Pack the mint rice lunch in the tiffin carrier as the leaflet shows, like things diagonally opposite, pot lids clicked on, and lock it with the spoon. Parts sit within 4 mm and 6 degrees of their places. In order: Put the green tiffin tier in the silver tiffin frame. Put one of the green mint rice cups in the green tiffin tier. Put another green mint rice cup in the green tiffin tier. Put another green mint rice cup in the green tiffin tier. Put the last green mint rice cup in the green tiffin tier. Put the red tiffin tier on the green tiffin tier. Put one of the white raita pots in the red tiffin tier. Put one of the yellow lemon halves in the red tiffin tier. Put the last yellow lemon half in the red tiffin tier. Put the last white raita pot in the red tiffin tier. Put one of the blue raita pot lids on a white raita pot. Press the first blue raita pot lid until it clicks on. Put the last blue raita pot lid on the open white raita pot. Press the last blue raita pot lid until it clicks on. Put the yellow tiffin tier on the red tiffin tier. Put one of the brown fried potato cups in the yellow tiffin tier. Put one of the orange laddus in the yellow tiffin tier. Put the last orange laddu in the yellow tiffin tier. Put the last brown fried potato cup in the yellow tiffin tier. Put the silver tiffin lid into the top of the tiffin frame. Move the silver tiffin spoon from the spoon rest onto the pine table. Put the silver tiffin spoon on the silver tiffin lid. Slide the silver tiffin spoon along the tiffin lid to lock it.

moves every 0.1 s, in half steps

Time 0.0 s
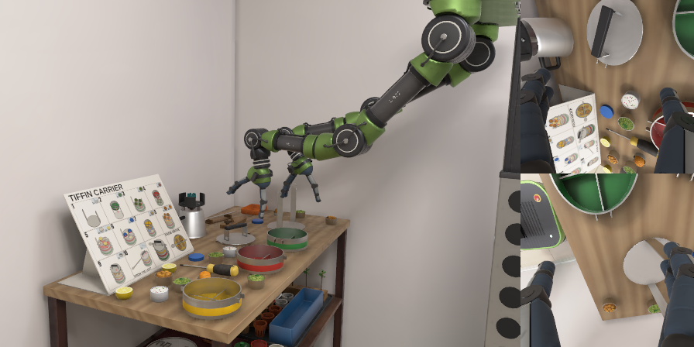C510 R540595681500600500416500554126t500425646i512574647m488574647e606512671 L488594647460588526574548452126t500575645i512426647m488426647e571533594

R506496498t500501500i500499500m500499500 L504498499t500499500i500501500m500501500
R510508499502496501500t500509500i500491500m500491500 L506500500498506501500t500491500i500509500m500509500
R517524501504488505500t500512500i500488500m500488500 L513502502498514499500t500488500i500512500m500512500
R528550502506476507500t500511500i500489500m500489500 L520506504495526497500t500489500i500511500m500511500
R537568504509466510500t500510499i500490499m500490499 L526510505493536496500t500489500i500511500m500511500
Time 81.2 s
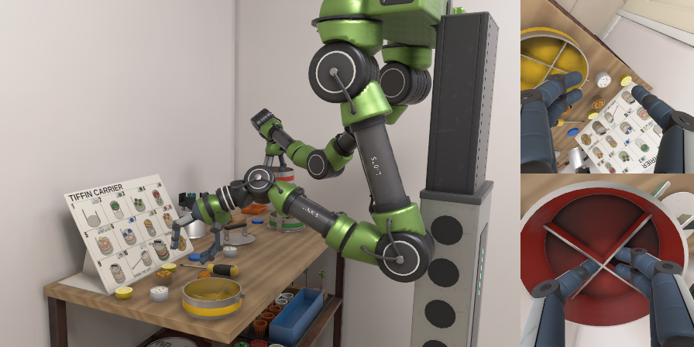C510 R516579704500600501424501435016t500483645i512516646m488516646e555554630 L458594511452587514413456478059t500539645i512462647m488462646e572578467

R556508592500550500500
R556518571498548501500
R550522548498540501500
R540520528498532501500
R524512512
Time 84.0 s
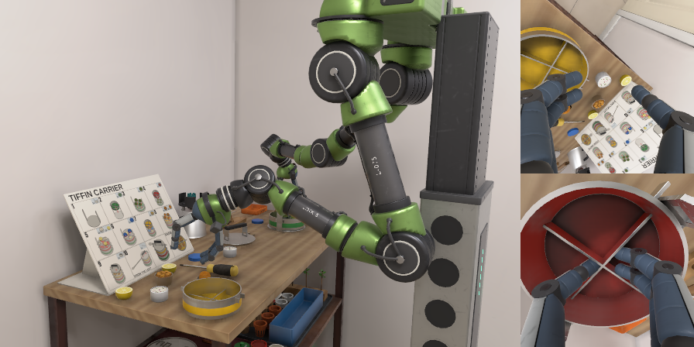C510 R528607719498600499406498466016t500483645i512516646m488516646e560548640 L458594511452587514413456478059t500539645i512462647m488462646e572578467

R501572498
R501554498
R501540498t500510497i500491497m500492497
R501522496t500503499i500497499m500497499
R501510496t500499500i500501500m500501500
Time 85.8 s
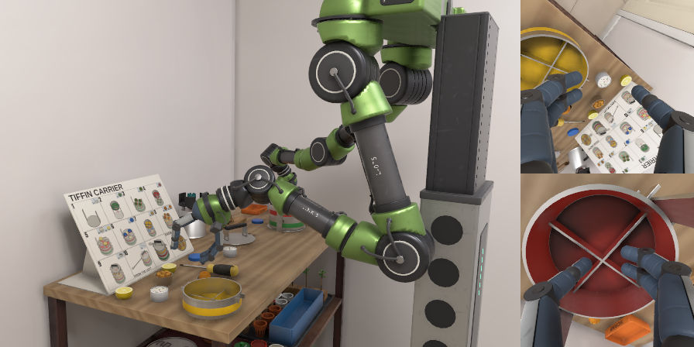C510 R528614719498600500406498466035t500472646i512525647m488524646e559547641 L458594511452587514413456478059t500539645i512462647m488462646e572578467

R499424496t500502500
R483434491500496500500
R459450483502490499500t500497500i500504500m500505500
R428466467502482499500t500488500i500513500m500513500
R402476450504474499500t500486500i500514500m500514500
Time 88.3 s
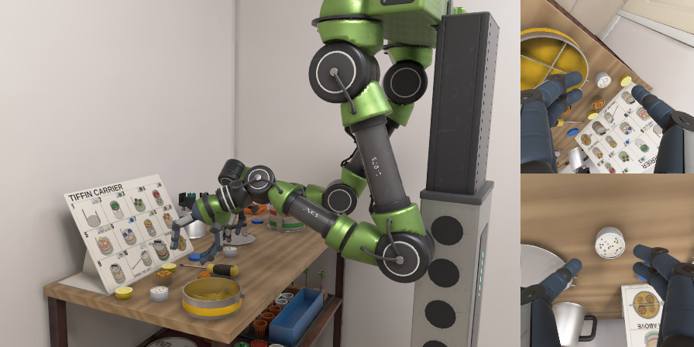C510 R477617625485598508457501410062t500460646i512539647m488539646e561576586 L458594511452587514413456478059t500539645i512462647m488462646e572579467

R502502493498498501500
R502500499
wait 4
R502500501
hold
hold
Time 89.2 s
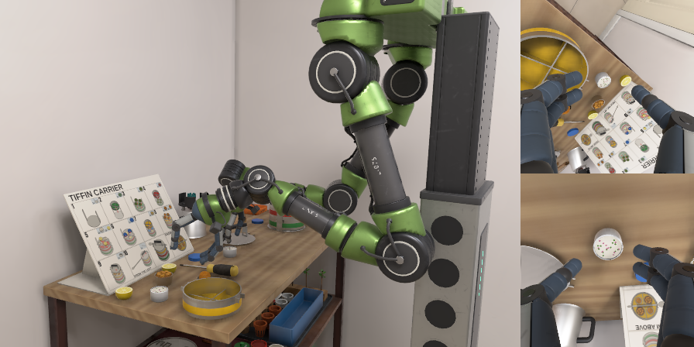C510 R477618625484599507457500410062t500460646i512539647m488539646e561576586 L458594511452587514413456478059t500539645i512462647m488462646e572579467

R502516501
R502532501
R502544501
R502546499
R502544499
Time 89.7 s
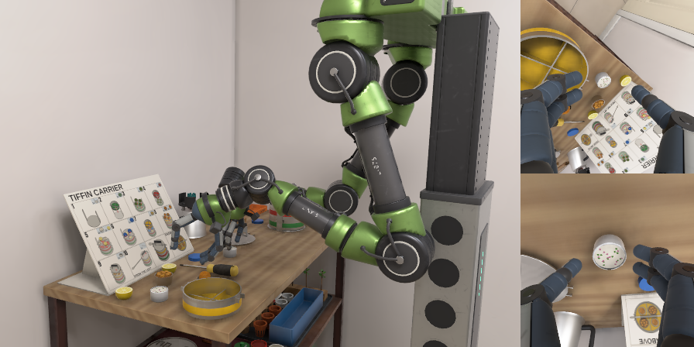C510 R477625625485599507457500410062t500460646i512539647m488539646e562576586 L458594511452587514413456478059t500539645i512462647m488462646e572579467

R501538498
R502526499
hold
hold
Rt500504500i500496500m500496500
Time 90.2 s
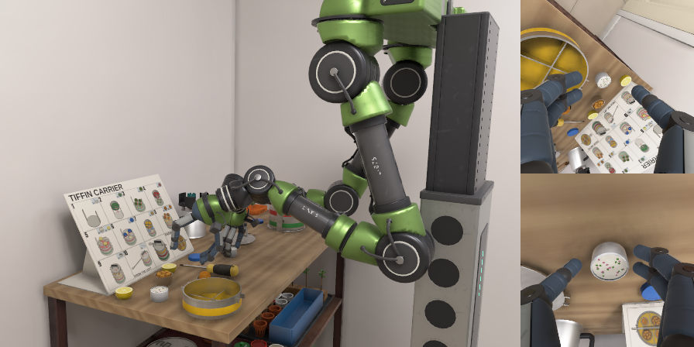C510 R477629625484599507457500410062t500460646i512539647m488539646e562577586 L458594511452587514413456478059t500539645i512462647m488462646e572579467

Rt500512500i500488500m500488500
Ri500488500m500488500
Rt500513499i500488500m500488500
Rt500503499i500499500m500499500
Rt500504498i500499499m500497499
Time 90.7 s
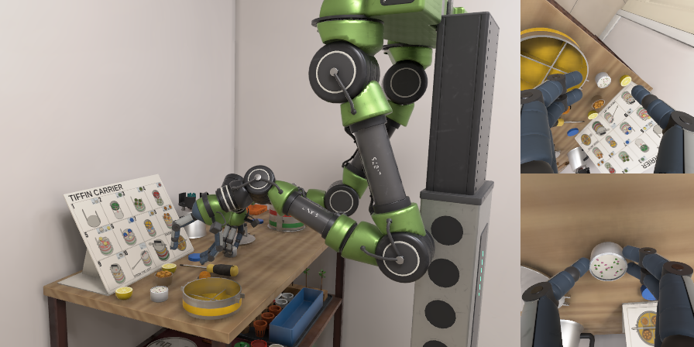C510 R477629625484599507457500410041t500471646i512527647m488530647e562577586 L458594511452587514413456478059t500539645i512462647m488462646e572579467

Rt500507497i500497498m500494498
Rt500508498m500492498
Ri500495499m500491498
hold
Rt500507499
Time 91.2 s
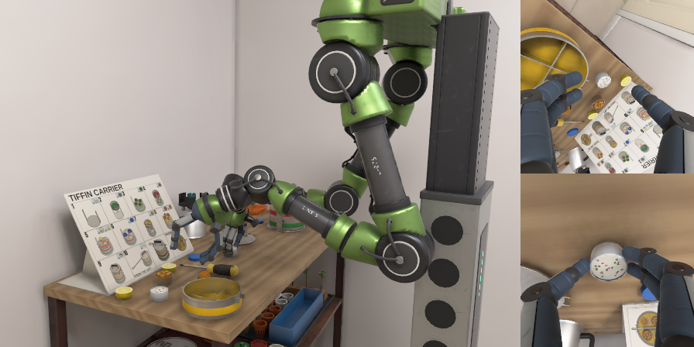C510 R477629625484599507457500410039t500472645i512526646m488530646e562577586 L458594511452587514413456478059t500539645i512462647m488462646e572579467

hold
hold
R502480499
R504464505500502500500
R506450527500504500500
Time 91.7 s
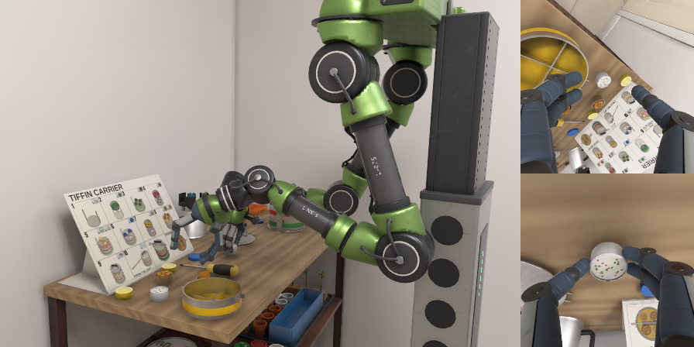C510 R477626625484598507457500410039t500472645i512525646m488530646e562577586 L458594511452587514413456478059t500539645i512462647m488462646e572579467

R513448557500508500500
R520446590500512500500
R527444613500516500500
R532444628500520500500
R533444634500522500500
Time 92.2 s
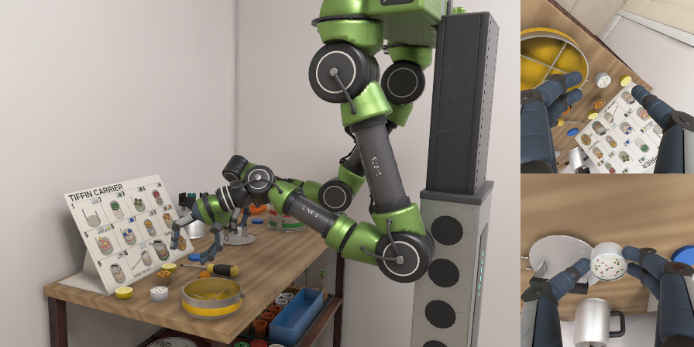C510 R481615645485599508448500414039t500472645i512525646m488530646e560575593 L458594511452587514413456478059t500539645i512462647m488462646e572579467

R538448635500522500500
R540450634502522499500
R542452636502522499500
R544454635502522499500
R548456634500522500500
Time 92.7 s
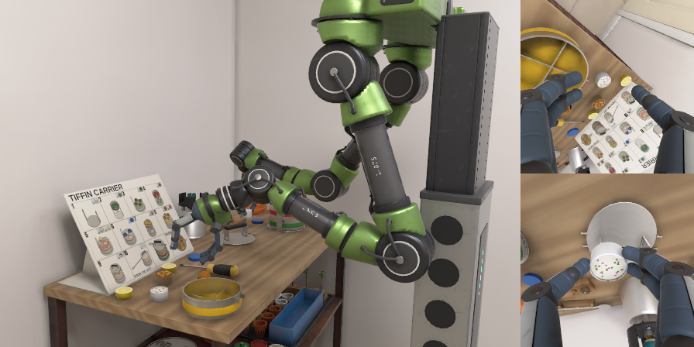C510 R489606673487599511436500424039t500472645i512525646m488530646e556569605 L458594511452587514413456478059t500539645i512462647m488462646e572579467

R552458633500522500500
R558460631500524500500
R561462630502524499500
R567466628502524499500
R571470627502526499500
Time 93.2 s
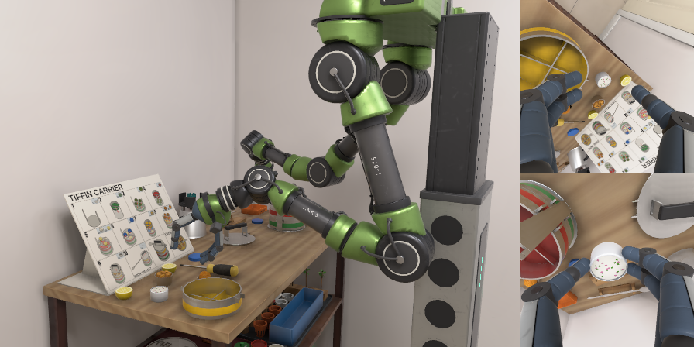C510 R502598700489599512424500435039t500472645i512525646m488530646e555561621 L458594511452587514413456478059t500539645i512462647m488462646e572578467

R578474623500526500500
R585480619500528500500
R595486610502528499500
R598492598502526499500
R589496576502522499500
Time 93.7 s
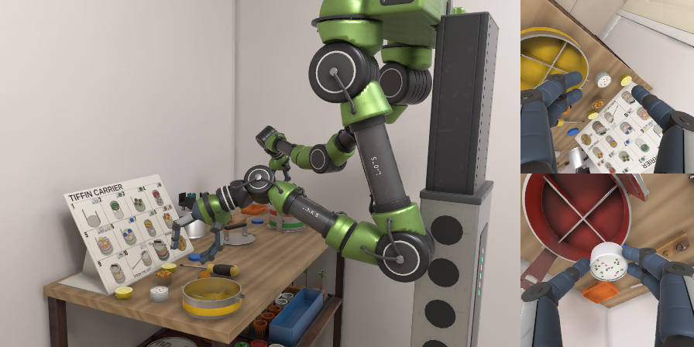C510 R520596723492599514413500451039t500472645i512525646m488530646e558552635 L458594511452587514413456478059t500539645i512462647m488462646e572578467

R570500554502518501500
R544500529
hold
R507496502500502500500
hold
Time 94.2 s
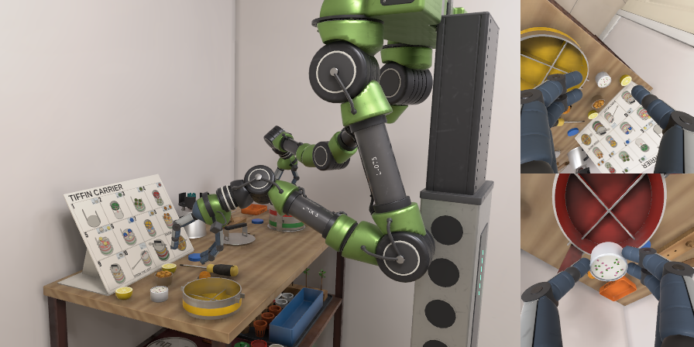C510 R527596729492599515410500457039t500472645i512525646m488530646e562550639 L458594511452587514413456478059t500539645i512462647m488462646e572578467

hold
hold
R500512494
R500528492
R500542492
R500544494
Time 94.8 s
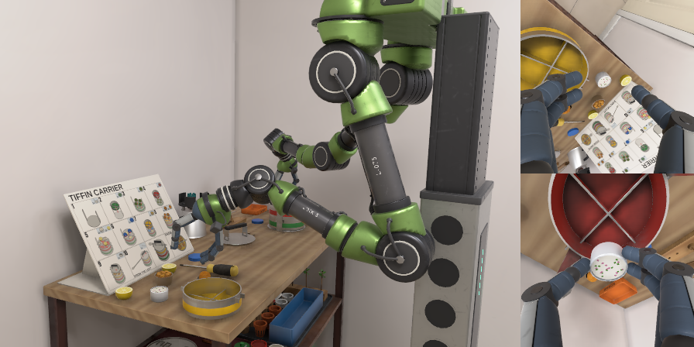C510 R527600728492599515410500457039t500472645i512525646m488530646e562550639 L458594511452587514413456478059t500539645i512462647m488462646e572578467

R501546496
R501546496
R501544498
R501542498
R501536498
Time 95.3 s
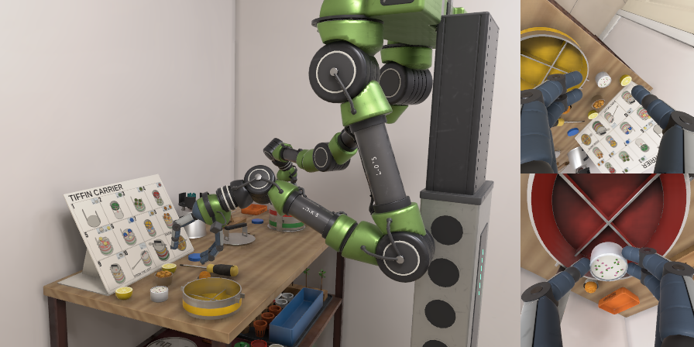C510 R527609728492599515410500457039t500472645i512525646m488530646e562551639 L458594511452587514413456478059t500539645i512462647m488462646e572578467

R501530498t500505499i500498500m500493499
R501518498t500502500i500499500m500498500
Rt500499500i500501500m500501500
Rt500498500i500502500m500502500
Rt500497500i500504500m500503500
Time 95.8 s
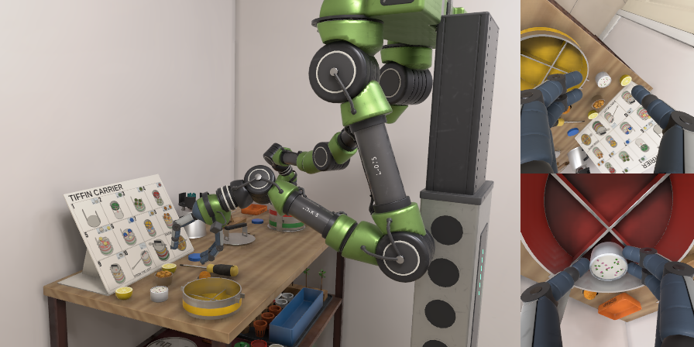C510 R527614728492599515410500457042t500470645i512527646m488531647e562551639 L458594511452587514413456478059t500539645i512462647m488462646e572578467

Ri500503500
Rt500497500i500504500m500501500
hold
Rm500499500
Ri500502500
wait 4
R501496496
hold
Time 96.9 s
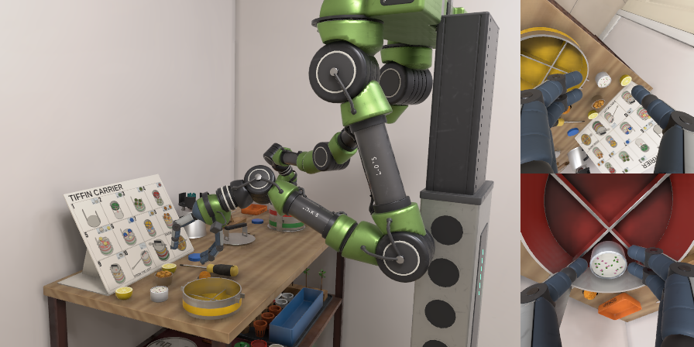C510 R527614728492599515410500457048t500467645i512532646m488532647e562551639 L458594511452587514413456478059t500539645i512462647m488462646e572578467

hold
hold
hold
R501474498 L484512509496498495500
R501448496 L464526521495496489500
R500418494500498500500 L438544537490494482500
